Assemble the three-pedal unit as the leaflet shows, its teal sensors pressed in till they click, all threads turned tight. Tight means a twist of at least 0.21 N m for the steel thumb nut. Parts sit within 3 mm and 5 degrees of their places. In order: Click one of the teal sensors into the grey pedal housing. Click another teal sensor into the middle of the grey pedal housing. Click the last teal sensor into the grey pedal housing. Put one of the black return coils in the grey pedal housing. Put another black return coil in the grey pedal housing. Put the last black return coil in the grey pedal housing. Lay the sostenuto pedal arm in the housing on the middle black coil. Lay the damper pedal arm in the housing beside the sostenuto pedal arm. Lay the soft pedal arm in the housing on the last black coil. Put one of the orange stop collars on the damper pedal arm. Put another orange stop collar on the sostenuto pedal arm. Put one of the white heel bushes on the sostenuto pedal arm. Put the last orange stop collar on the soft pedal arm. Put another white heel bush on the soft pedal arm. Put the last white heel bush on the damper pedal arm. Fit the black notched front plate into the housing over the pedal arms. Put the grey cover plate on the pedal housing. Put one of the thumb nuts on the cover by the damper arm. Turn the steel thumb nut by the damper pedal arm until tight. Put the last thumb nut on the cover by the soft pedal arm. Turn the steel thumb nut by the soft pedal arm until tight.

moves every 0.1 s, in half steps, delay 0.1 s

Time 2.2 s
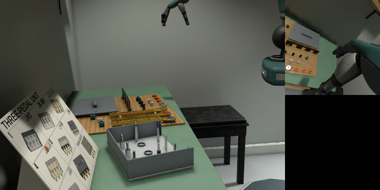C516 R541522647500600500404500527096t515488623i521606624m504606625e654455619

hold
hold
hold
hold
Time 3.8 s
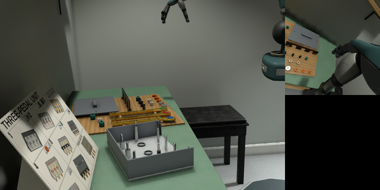C516 R541521647500600500404500527096t515488623i524605624m506606625e653453619

B527500519
R494502502 B543501529
R492504501 B552502535
B554502536
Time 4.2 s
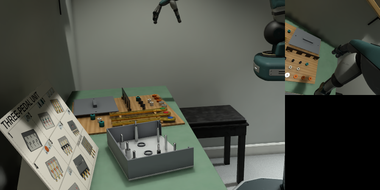C516 R524521641500600500402500520096t515488623i524605624m506606625e638453621

B547501531
B535501523
B518500513
R506496502
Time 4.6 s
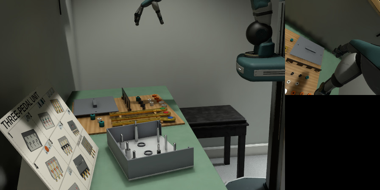C516 R507521634500600500401500513096t515488623i524605624m506606625e625453622

hold
hold
hold
hold
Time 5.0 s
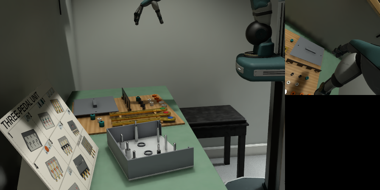C516 R508521634500600500401500513096t515488623i524605624m506606625e623453622

hold
hold
hold
R500474500
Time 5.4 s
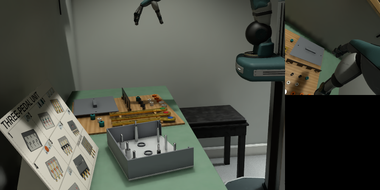C516 R508521634500600500401500514096t515488623i524605624m506606625e623453622

R500444500
R500414500
R500398500
R500388500
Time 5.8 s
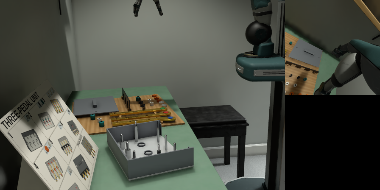C516 R508508634500600500401500513096t515488623i524605624m506606625e625453622

R500394502t500505501i500493501m500494500
R496434506t500511501i500485501m500488500
R491488511500502500500t500513501i500486501m500488500
R487550515500504500500t500513500i500489500m500488500
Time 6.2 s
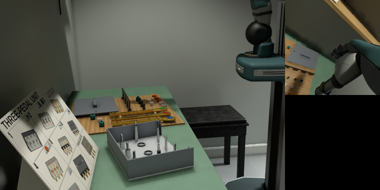C516 R507491635500600500401500514085t515496624i524594626m506598625e624453622

R487592517t500512500i500489500m500488500
R487612517500504500500t500512500i500489500m501488500
R487614517t500513500i500489500m501488500
R487614517500502500500t500511500i500489500m500488500
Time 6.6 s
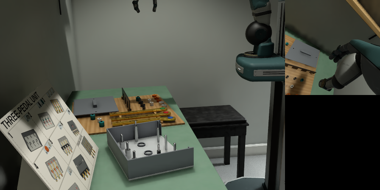C516 R504512638500600500401500516053t515512624i524579626m507582625e621454623

R489614517500502500500t500510500i500495500m500490500
R489612515500504500500t500502500i500495500m500495500
R489612517t500502500m500497500
R487612517500502502500t500501499i500497499
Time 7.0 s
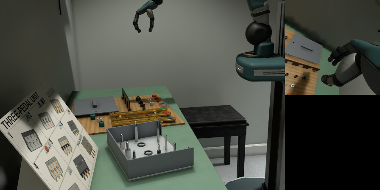C516 R502532641501600500402501518038t515520624i524572626m507573625e616455624

R487614517500502502500t501511498i499494498m500494498
R489614517500504500500t500503500i500498500m500498500
R489614517t500508499i500497500m500496499
R487612515500502502500t499496501i500504501m500503501
